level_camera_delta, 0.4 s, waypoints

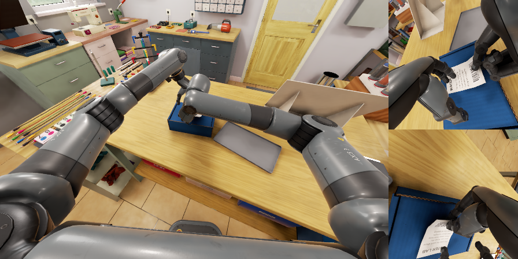R -10 454 471, 15 70 70, -64 61 -47, 0, tips 17 40 123, 24 51 125, 6 45 64, -14 43 56. L -37 437 545, -17 98 -9, -98 -18 -5, 73, tips 17 -2 124, 28 -91 125, 6 -92 125, -17 -91 121. Base. Head 4 50. Camera 568, 0 77 64, 100 0 0

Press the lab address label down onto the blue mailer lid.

R499501497500499500500t503508498i499493498m500500500r500500500 L509504498500501500499t500500500i500500500m500500500r500500500 B500500500
